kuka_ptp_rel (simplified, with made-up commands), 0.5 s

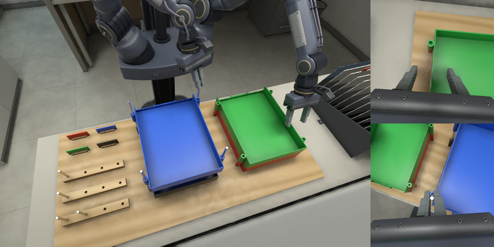R joints -38 28 5 110 -41 38 46, 419 47 243, 38 17 -91, 41 -91 0, 6. L joints 19 39 -3 84 -14 27 -14, 600 393 126, 42 0 -91, 0 -100 0, 60. Torso joints 587. Base. Camera 861 -147 749, -50 17 -85, 28 96 3

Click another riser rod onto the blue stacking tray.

R: PTP_REL {A1 -0.44, A2 0.77, A3 -0.61, A4 0.64, A5 -0.94, A6 -1.23, A7 1.25}
R: GRIP(0.5)
